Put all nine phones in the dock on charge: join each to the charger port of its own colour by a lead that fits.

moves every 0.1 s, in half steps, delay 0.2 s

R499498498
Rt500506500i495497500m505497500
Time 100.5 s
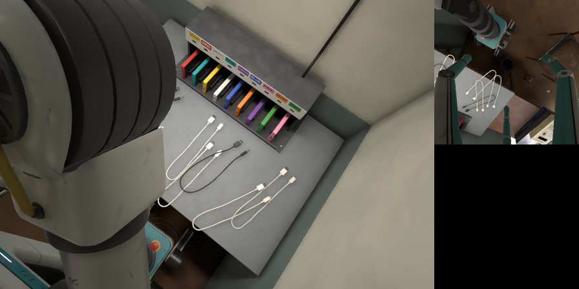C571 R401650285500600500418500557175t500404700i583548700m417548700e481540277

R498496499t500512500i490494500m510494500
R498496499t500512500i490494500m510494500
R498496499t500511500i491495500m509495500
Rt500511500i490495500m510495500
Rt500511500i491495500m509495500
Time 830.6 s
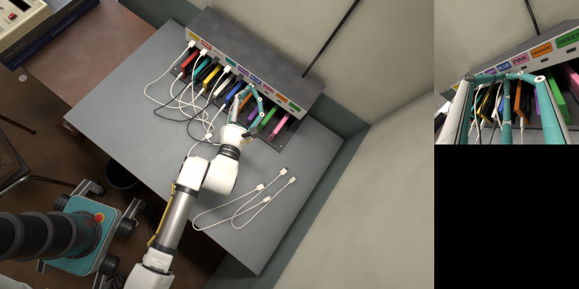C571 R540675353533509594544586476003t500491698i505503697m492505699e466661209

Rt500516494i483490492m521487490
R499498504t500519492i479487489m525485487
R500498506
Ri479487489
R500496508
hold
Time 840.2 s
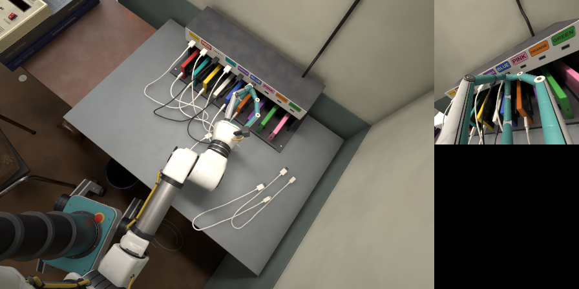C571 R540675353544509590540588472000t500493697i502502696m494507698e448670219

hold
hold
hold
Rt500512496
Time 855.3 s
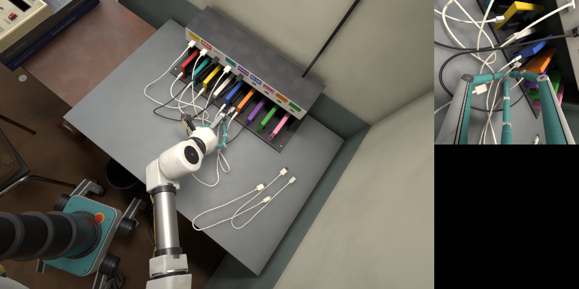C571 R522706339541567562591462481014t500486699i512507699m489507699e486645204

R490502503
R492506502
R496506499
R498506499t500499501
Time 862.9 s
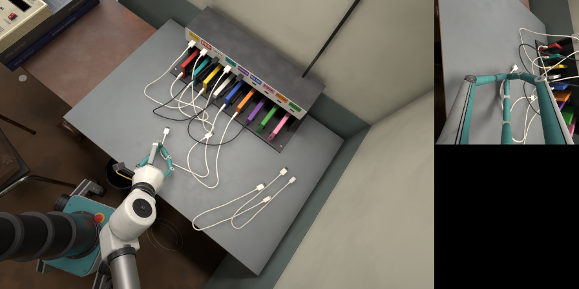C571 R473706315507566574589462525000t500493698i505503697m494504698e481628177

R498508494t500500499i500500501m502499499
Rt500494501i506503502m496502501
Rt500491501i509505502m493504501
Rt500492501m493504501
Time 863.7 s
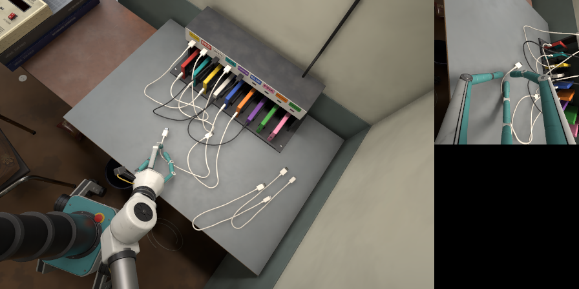C571 R473708313507566574589462525019t500485699i514508699m486508699e479628176

R499496502t500498500
R499494502
R498484501
R496474501t500503500i498499500m502499500
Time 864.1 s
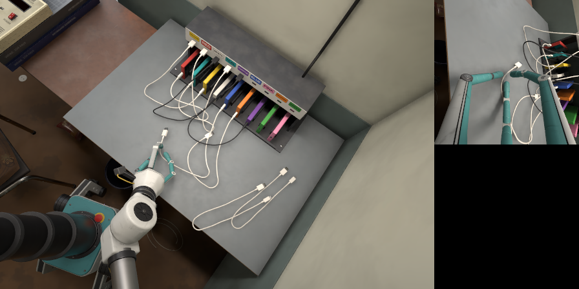C571 R473708314507567574589462525020t500483699i514508699m486508699e480628176

R496470501499506504500t500503499i496498499m503498499e515482500
R495470504498514509500t500506498i492495497m507496498
R495468506500524513500t500500501i499500500m500500501
R493464512501532516500t500503499i497498499m503498499
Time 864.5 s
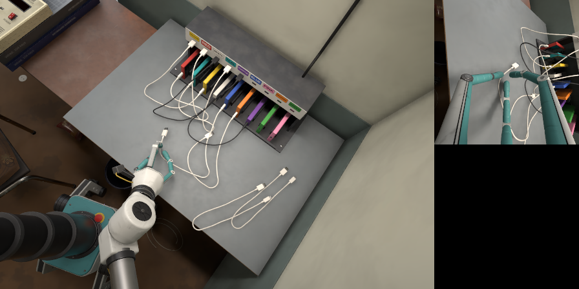C571 R473704314508567574590464523012t500487698i509506698m489506698e481626176

R492466521499536519500t500499501i504502502m498501501
R490472530500538521500
R489480534499534519500e471558527
R491488532498528515500e473552529
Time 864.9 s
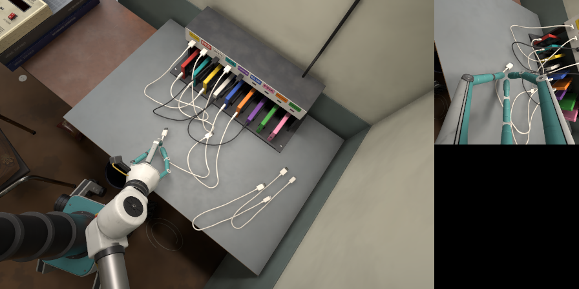C571 R472699316515568572596473506012t500487699i511506699m489506699e476633177

R492494523499520511500e481536522
R494498516500514506500e487524514
Re493510506
hold
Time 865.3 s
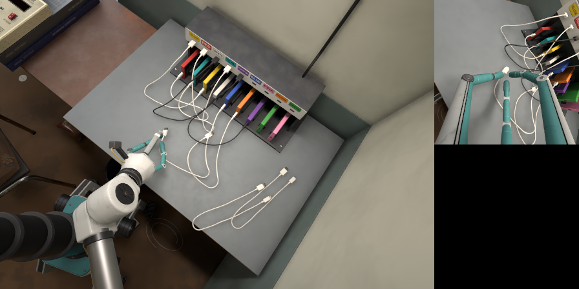C571 R472698320519569570598480494014t500486699i512507700m489506699e473639181

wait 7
R499498502
hold
hold
hold
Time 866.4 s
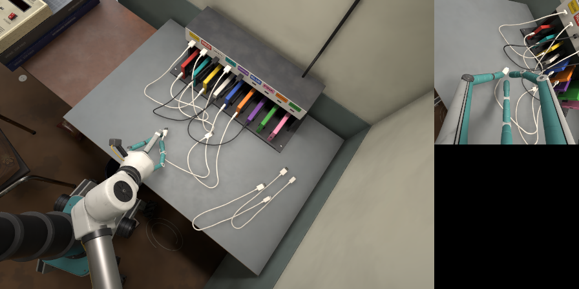C571 R472698321520569569598481491014t500486699i512507700m489506699e472641182

R499502502503496495500t500498500i502501500m498501500
R500508506505492490500
R503516510508486483500
R503520512510482478500
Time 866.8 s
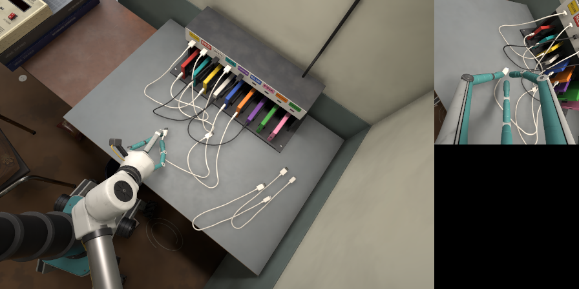C571 R472699321520568570597479493017t500485699i513507700m487507699e471641182

R504524513514478475500
R504526513515476473500
R503524512512480478500
R500518508509484481500
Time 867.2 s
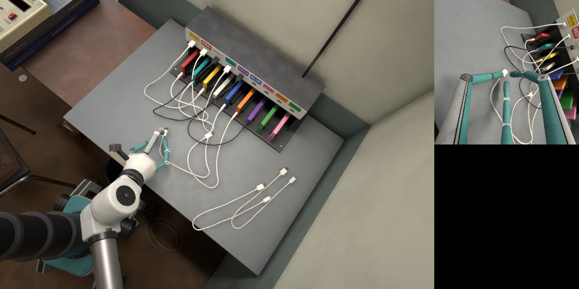C571 R473702324520561577594467501018t500484699i513508700m487507699e468642180

R500510506507490488500
hold
hold
hold
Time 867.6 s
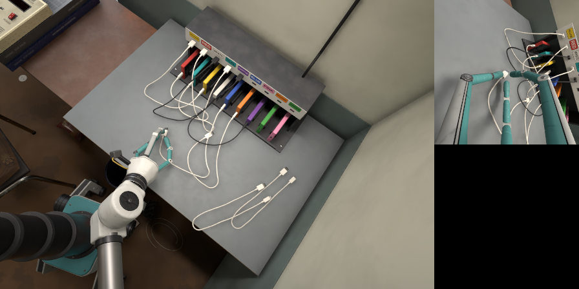C571 R474704325520556580591459506018t500484699i513508700m487507699e464644179

hold
R499510502t500502500i498499500m502499500
R499518504t500504499i495497498m504498499
R499522504500498500500t500502500i499499500m501500500
R499520504t500503499i496498499m503498499
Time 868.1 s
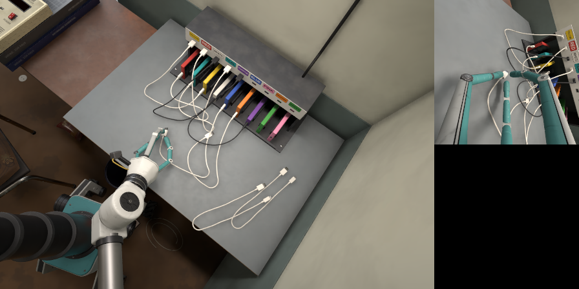C571 R474705325520556581591458506015t500486699i512507699m488507699e463644180

R499516504t500499501i501501501m499500501e506502505
R499512502e507502504
R499506502e507500502
Re504498501
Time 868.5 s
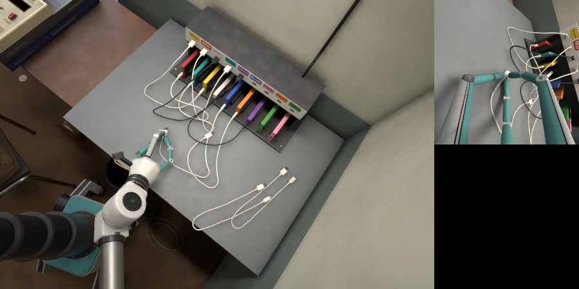C571 R474708326519556581591458507011t500487699i510506699m489506699e463646180

hold
hold
Rt500499500
hold
Rm499501500
Rt500499500
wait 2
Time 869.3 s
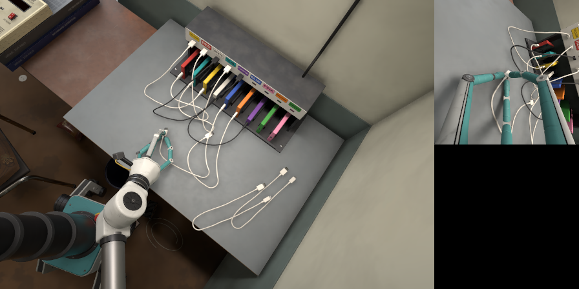C571 R474708326519556581591459507013t500487699i511506699m489507699e463646181

Rt500501500i498499500m501499500
R498502499t500505498i493496497m507496497
Rt500508497i489494496m510494496
Rt500507498m509494497
R498500501t500503499i495497498m506496498
Rt500502500i497498499m505497499
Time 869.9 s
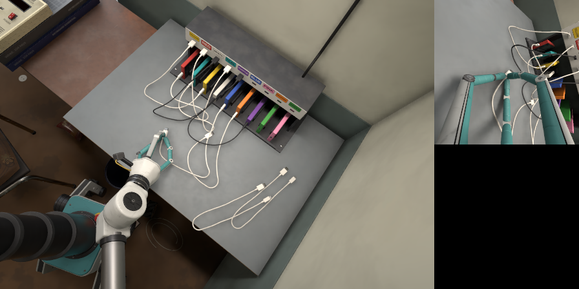C571 R474709326519556581591459507004t500492697i506503698m492505698e463646181

Ri496499499
hold
Ri496498499
Rt500504499i494497498m506496497
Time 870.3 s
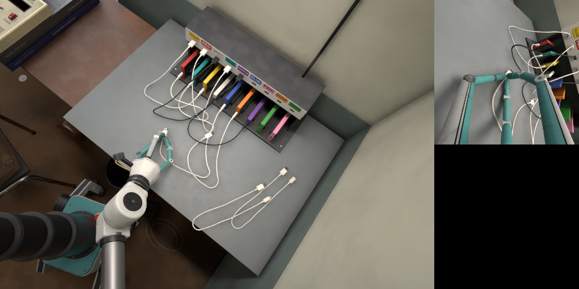C571 R474709326519556581591458507003t500492698i506503698m492505699e463646180

Ri493497498m507495497
Rt500503499i496499499m505496498
hold
hold
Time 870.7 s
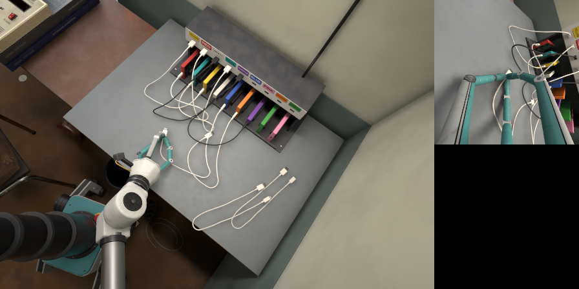C571 R474709326519556581591459507000t500493698i503502697m493505698e463646181

R499496502t500502500i499499500m504497499
R499492502t500497501i504502501m499499500
R499490502t500493501i509505502m494502501
R499488502t500492501i511506502m493503501
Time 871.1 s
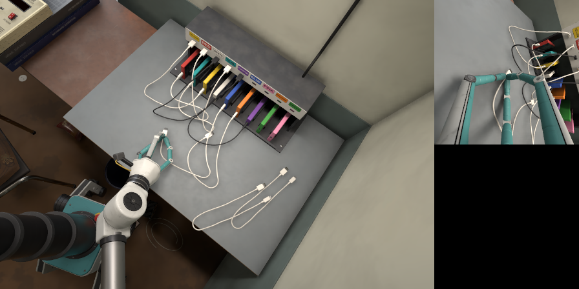C571 R474709326519556581591459507001t500492699i504502697m493505699e463646181

R499490502m494503501
Rm497502500
Ri501501500
hold
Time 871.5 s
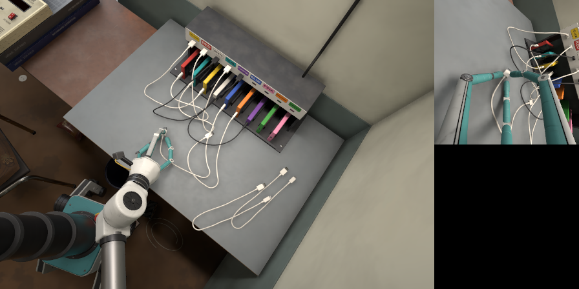C571 R474708326519556581591459507019t500484700i514508699m486508700e464645181

hold
hold
hold
hold
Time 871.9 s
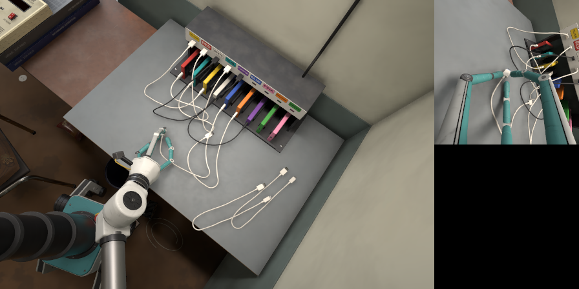C571 R474707326519556581591459507020t500484700i514508699m486508699e464645181

R496498501500494500500t500497500i502501500m498501500
R495498504500490500500
R493498504498490501500t500497500i503502500m497502500
R493498506t500498500
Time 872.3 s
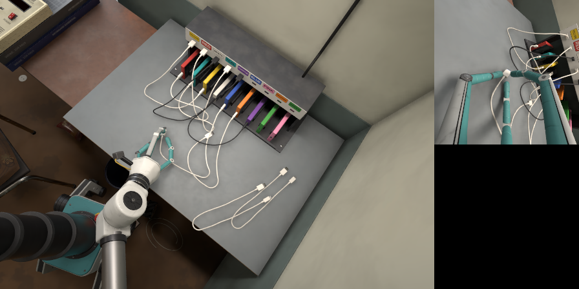C571 R473707326517556581591458509024t500481700i516509699m484509699e466644181

R495498510500496500500
R498500513
R500500515
R500500515t500503500i498499500m502499500
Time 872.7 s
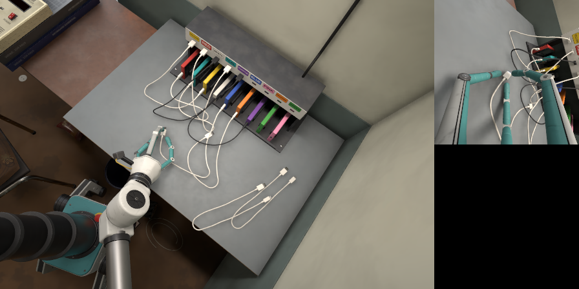C571 R473707327515556582590459512028t500480700i518510699m482510699e468644182

R497500511t500504499i496498499m504498499
R493502506t500505498i494496498m506496498
R492502502t500503500i497498500m503498500
R492502500t500501500i498499500m502499500
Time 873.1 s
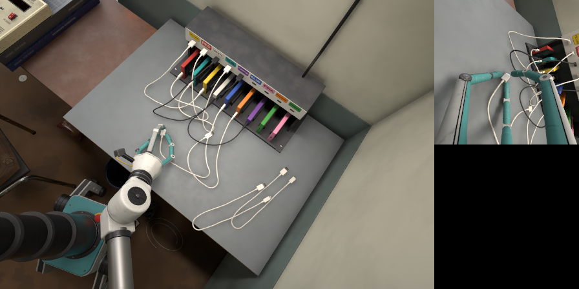C571 R473708329515556582590459512019t500484699i514508698m486508698e469645184

R491500498t500503499i496498499m504498499
Rt500502501i499499501m501499501
R494500500t500502500i498499500m503498500
Rt500498501i501501501m499501501
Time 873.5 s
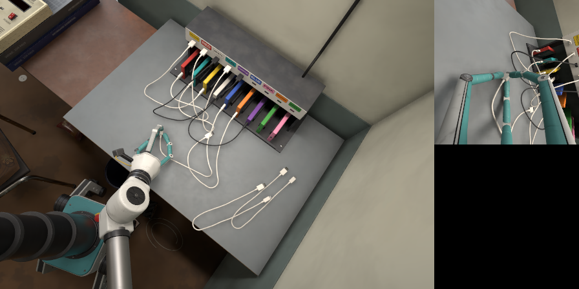C571 R472708329515556582590459512012t500487698i510506698m490506698e468645183

Rt500501500i498499500m502499500
Rt500505499i494497498m506497498
hold
Ri496498499m504498499
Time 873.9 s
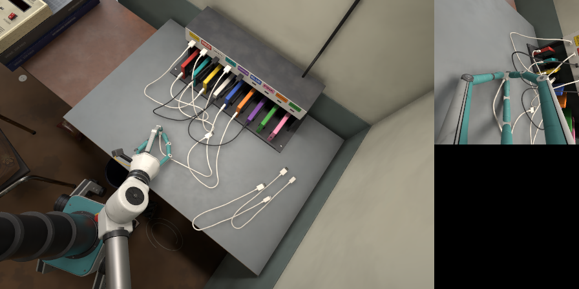C571 R471708329515556582590459512009t500488699i509505699m491505699e467645183

Rt500502499i498499499m502498499
Rt500501500i499499500m501498500
Ri499500500m500499500
Ri500500501
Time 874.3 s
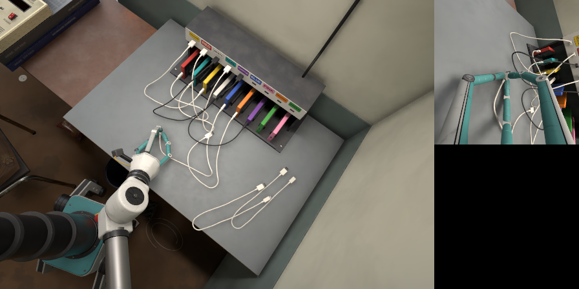C571 R471708329515556582590459512008t500489699i509505698m491505699e467645183

Rt500501500
Rt500500499
Rt500499500i500500499m499500500
Rt500499500i501500499m499501500
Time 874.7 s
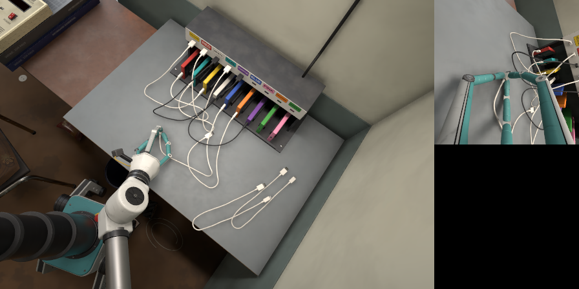C571 R471708329515556582590459512009t500488699i509505699m491506699e467645183

Rt500498500i502501499m499501500
R500498500500492500500t500499500
R502496499500482500500i501501500m498501500
R504496499500474500500i501501501
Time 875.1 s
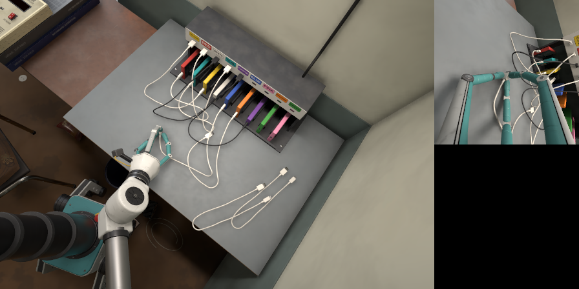C571 R471708329514556582590459513012t500486699i511506698m490506699e468645183

R503498497500474500500t500499500i501501501
R500498494500480500500i501501501m499500500
R500498492
R497498490i501500500
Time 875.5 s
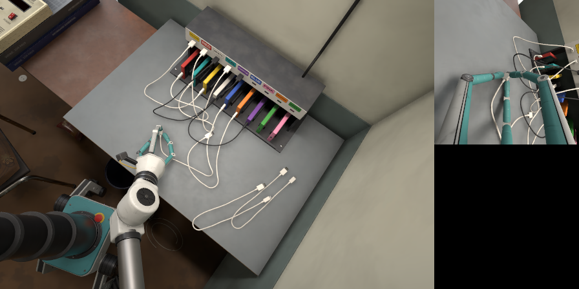C571 R472708329503556583588459524015t500485699i512507699m488507699e477639184

hold
hold
hold
hold
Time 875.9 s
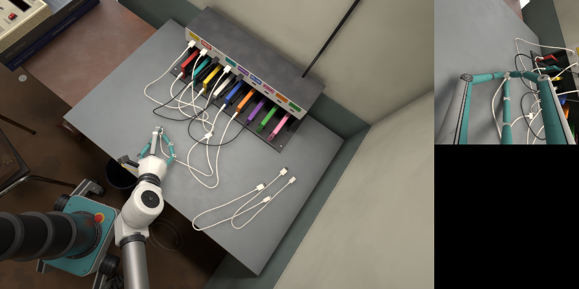C571 R471708328501556583587459526016t500485699i513507699m488507699e478637183

hold
hold
R502498499500494500500
R504498499500490500500
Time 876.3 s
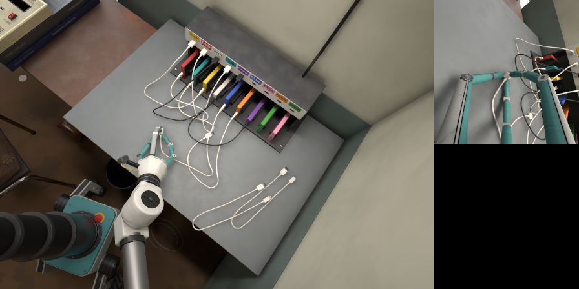C571 R471708328501556583587459526016t500485699i513507699m488507699e478637183

R508498498500488500500
R506498498500490500500t500501500i498499500m501499500
R504500499500492500500i497498499m503498499
R499500498t500504499i493496498m507496498
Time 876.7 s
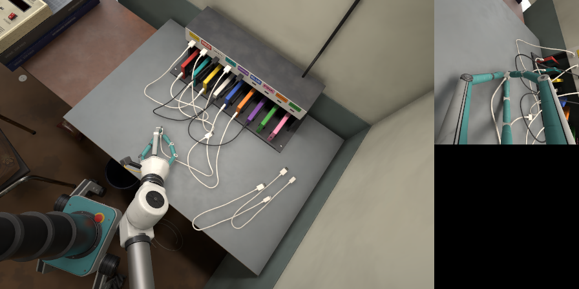C571 R472708327497556583586459531016t500485699i512507699m488507699e482634184

R499502498t500503501i497499501m503499501
Rt500503501i502501501m501500501
R498502499t500499501i499500500m499501501
Rt500502498i494496497m505497497
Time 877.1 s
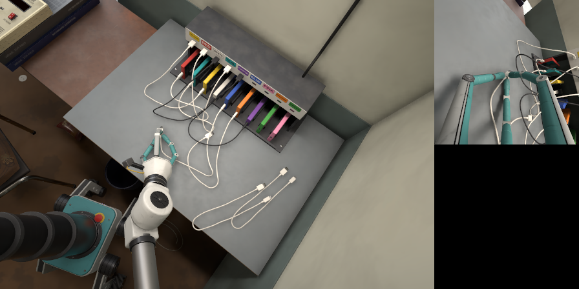C571 R472708327495556583585459533009t500489700i511506700m492505699e483634184

Rt500503498i492495497m506496497
Rt500501499i495497498m503498499
Ri494497499
Rt500501499i493497498m503498499
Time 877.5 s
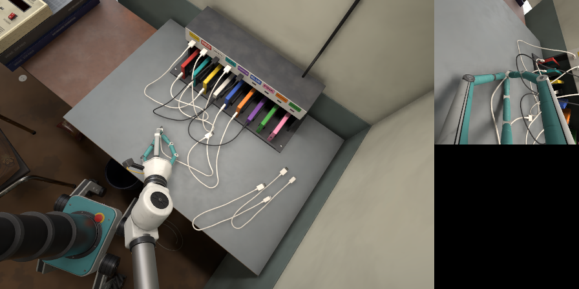C571 R472709327495556583585459533007t500490698i511506699m493504698e482634184

Rt500503499m504498498
Ri492496497m505497498
Rt500504499i491495497m506497498
hold
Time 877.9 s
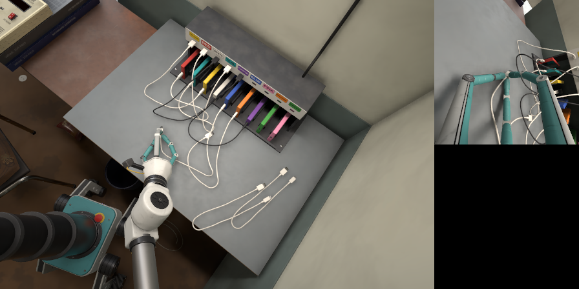C571 R472709327495555583585459533007t500490698i511506699m493504698e482634184

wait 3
R498502501
R498504501i492496497m505497498
R498506501t500503499
R498508499
Rt500502500m504497499
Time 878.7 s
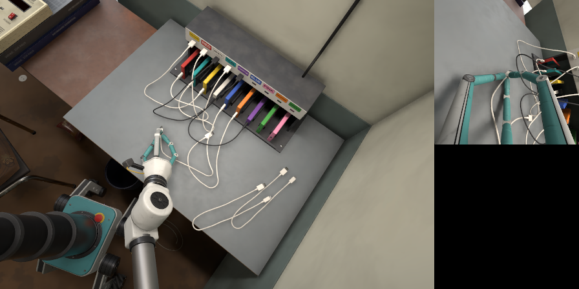C571 R472709327495555583585459533006t500491698i511506699m494504698e482634184

Ri492495498
R498506501
hold
hold
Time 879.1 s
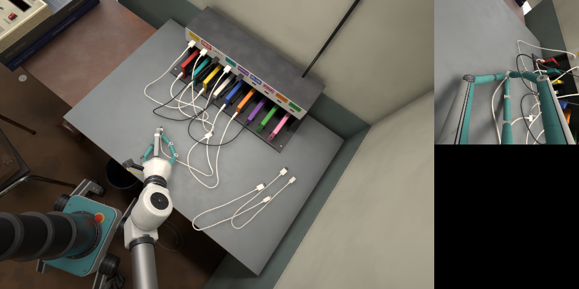C571 R472709327495555583585459532007t500491698i512506699m494505698e482634184

Rt500503499i490496497
hold
hold
R504504501498502499500
